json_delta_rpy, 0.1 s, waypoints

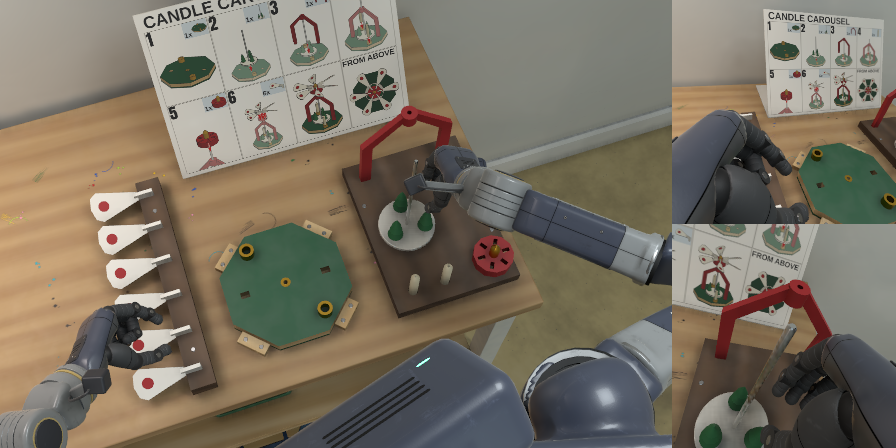R 517 -248 117, 9 24 -97, 94 -34 0, 27, tips 15 25 125, 21 66 126, 4 67 125, -12 67 122, -27 71 109. L 407 200 183, 6 -71 -70, -100 1 -9, 17, tips 15 -23 125, 16 -66 126, 6 -44 75, -10 -40 66, -21 -39 60. Base. Camera -37 88 1307, 42 -14 -90, -32 -95 -1

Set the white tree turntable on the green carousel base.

{"right": {"position": {"x": 1.7, "y": 5.1, "z": -14.6}, "rotation": {"roll": -0.1, "pitch": -0.1, "yaw": -0.1}, "grip": 0.23, "thumb": {"thumb_x": 0.0, "thumb_y": 3.7, "thumb_z": -0.1}, "index": {"index_x": 0.0, "index_y": -2.3, "index_z": 0.0}, "middle": {"middle_x": 0.0, "middle_y": -2.7, "middle_z": 0.0}, "ring": {"ring_x": 0.0, "ring_y": -1.7, "ring_z": 0.0}, "little": {"little_x": 0.0, "little_y": -4.0, "little_z": 0.0}}, "left": {"position": {"x": -0.4, "y": 0.0, "z": 0.0}, "rotation": {"roll": 0.1, "pitch": 0.1, "yaw": 0.0}, "grip": 0.05, "thumb": {"thumb_x": 1.0, "thumb_y": -9.0, "thumb_z": -2.0}, "index": {"index_x": 1.0, "index_y": 11.0, "index_z": -3.0}, "middle": {"middle_x": 0.0, "middle_y": 0.0, "middle_z": -1.0}, "ring": {"ring_x": 0.0, "ring_y": -1.0, "ring_z": -1.0}, "little": {"little_x": 0.0, "little_y": 0.0, "little_z": -1.0}}, "base": {"forward": 0.5, "left": 0.5, "turn_left": 0.0}}
